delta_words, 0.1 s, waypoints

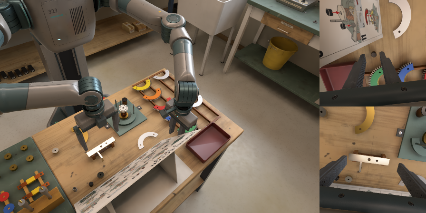R -168 732 454, 1 100 1, 75 -1 67, 128. L 134 766 507, 0 100 0, -67 0 74, 35. Base. Camera 821, 7 76 65, 100 -9 0

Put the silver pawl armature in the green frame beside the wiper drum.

R left 6 down 16 near 14 tipaway 0 L right 1 away 1 tipaway 0 B500500500
